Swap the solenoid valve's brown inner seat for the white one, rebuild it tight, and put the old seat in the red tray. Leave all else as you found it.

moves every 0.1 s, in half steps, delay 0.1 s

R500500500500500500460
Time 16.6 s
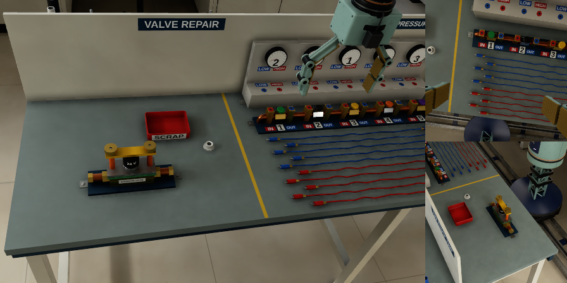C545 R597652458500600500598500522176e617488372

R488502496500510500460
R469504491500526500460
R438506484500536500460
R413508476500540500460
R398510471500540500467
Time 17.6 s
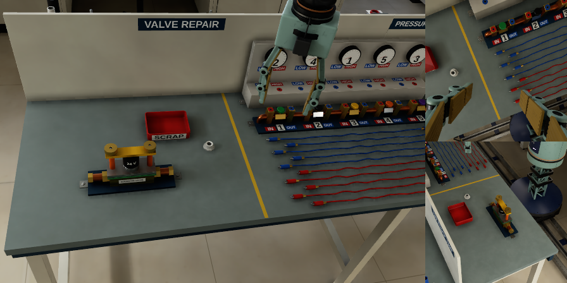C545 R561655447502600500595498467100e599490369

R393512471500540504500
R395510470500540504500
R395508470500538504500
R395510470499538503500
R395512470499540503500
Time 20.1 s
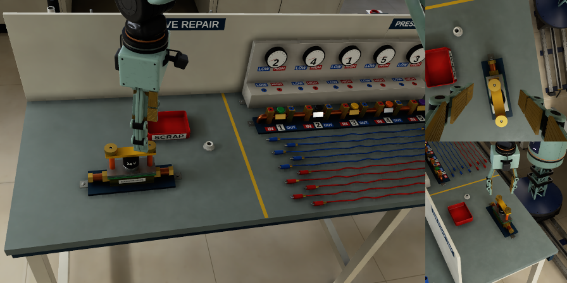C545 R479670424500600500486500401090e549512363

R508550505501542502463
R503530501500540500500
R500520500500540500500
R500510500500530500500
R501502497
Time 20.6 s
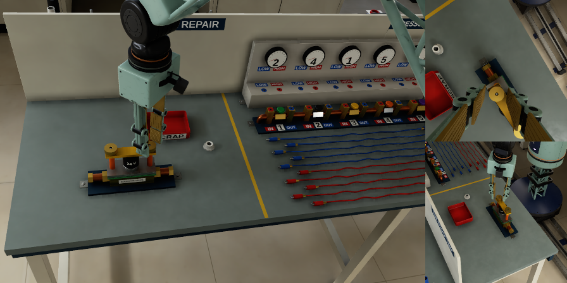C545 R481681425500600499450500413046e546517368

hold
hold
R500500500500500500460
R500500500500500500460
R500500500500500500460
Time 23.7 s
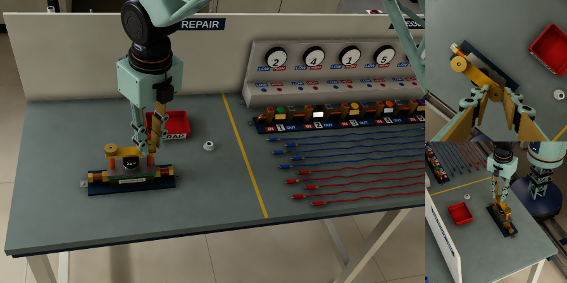C545 R481681425500600500566500575030e546517367

R498500501500416500500
R498500501500414500500
R498500501500414500500
R498500501500416500500
R498500501500416500500
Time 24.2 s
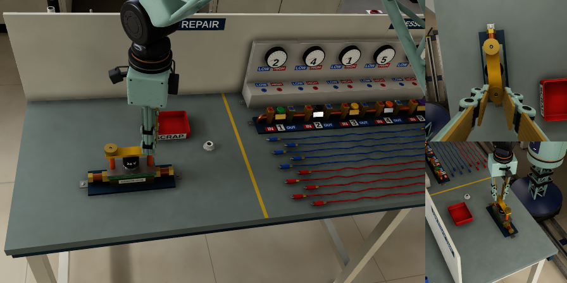C545 R481680425500600500494500600030e546517367

R498500501500414500500
R498500501500416500500
R498500501500416500500
R498500501500416500500
R498500501500414500500
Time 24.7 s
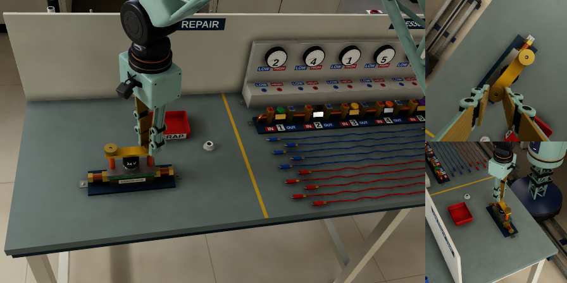C545 R481680425500600500426500568030e546517367

R500500500500414500500
R500500500500416500500
R500500500500416500500
R500500500500414500500
R500500500500414500500
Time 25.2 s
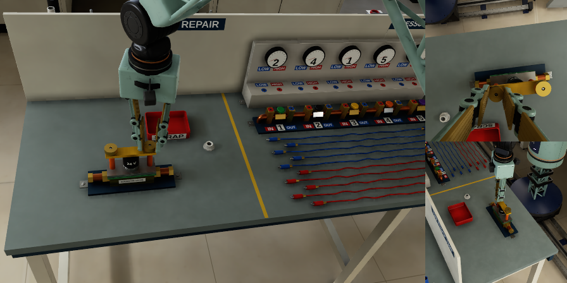C545 R481680425500600500400500497030e546517367

R500500500500416500500
R500500500500438500500
R500500500500470500500
hold
hold
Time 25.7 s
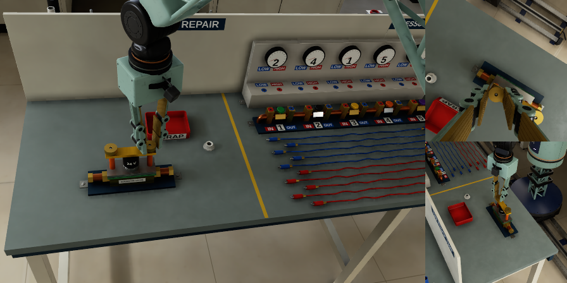C545 R481680425500600500419500441030e546516367

R500500500500506500511
R500500500500534500500
R500500500500564500500
R500500500500582500500
R500500500500584500500
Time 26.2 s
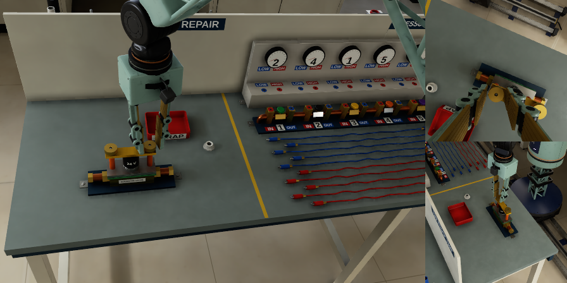C545 R481680425500600500408500461041e546517367

R500500500500582500500
R500500500500582500500
R500502500500582500500
R500502500500584500500
R500500500500584500500
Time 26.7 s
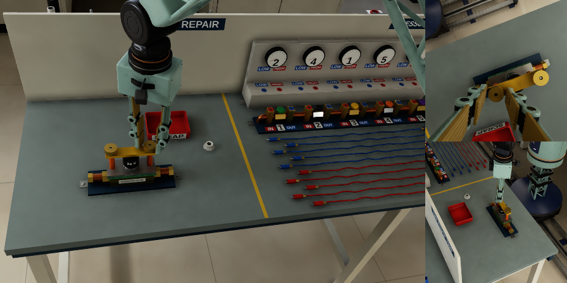C545 R481680425500600500406500535041e546517367

R500498500500582500500
R500500500500582500500
R500500500500584500500
R500500500500584500500
R500500500500582500500
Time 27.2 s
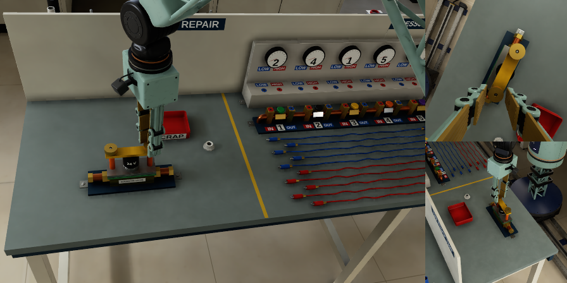C545 R481681425500600500456500590041e546517367

R500500500500582500500
R500500500500582500500
R500500500500582500500
R500500500500582500500
R500500500500584500500
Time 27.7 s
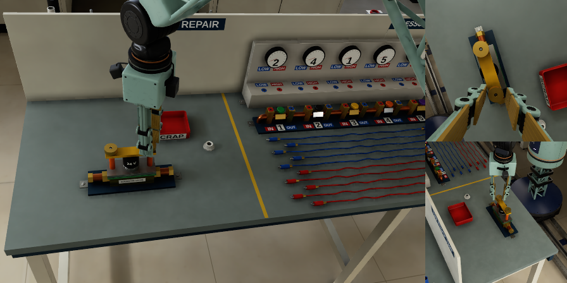C545 R481680425500600500530500595041e546517367

R500500500500584500500
R500500500500582500500
R500500500500582500500
R500500500500582500500
R500500500500582500500
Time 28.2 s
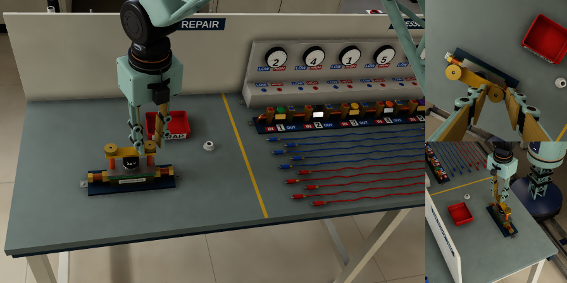C545 R481680425500600500587500548041e546517367

R500500500500582500500
R500500500500584500500
R500500500500584500500
R500500500500582500500
R499500498500582500500
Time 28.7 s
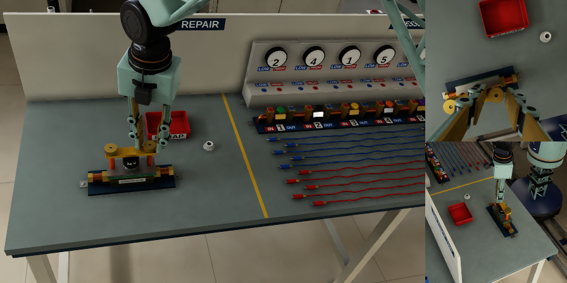C545 R481681425500600500597500475041e546517367

R500500500500582500500
R500500500500582500500
R500500500500582500500
R500500500500582500500
R500500500500584500500
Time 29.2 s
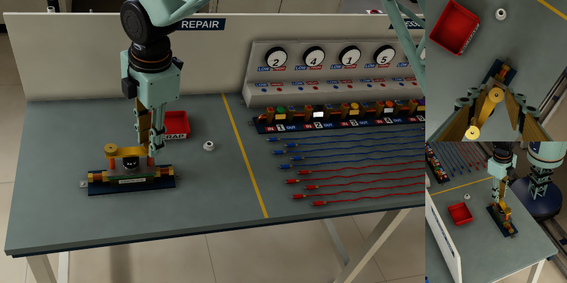C545 R481680425500600500553500415041e546517368

R500500500500584500500
R500500500500572500460
R500500500500514500500
R502500499500454500500
R500500500500422500500
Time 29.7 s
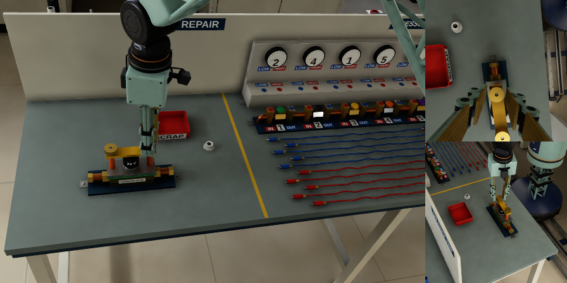C545 R481680425500600500499500400036e546517368

R500500500500414500500
R500500500500414500500
R500500500500416500500
R501500502500418500500
R501500502500418500500
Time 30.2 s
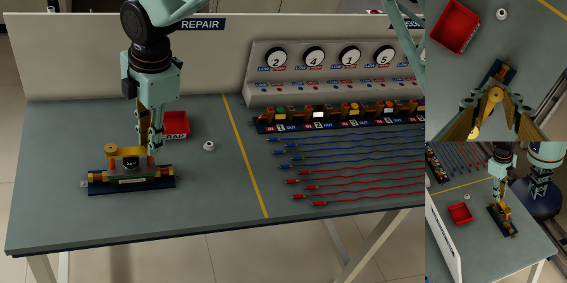C545 R481680425500600500566500425030e546517367

R501500502500416500500
R500500500500416500500
R498500501500418500500
R499500503500418500500
R499500503500416500500
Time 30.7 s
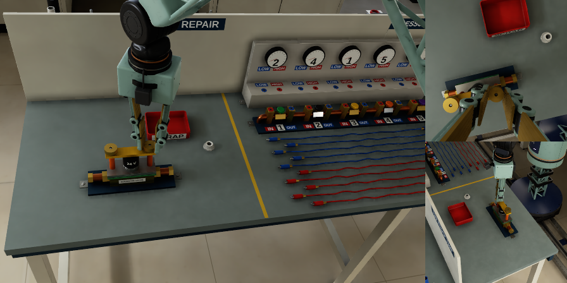C545 R481680425500600500600500491030e546517367

R499500503500416500500
R498500501500418500500
R498500501500418500500
R498500501500416500500
R499500503501416502500
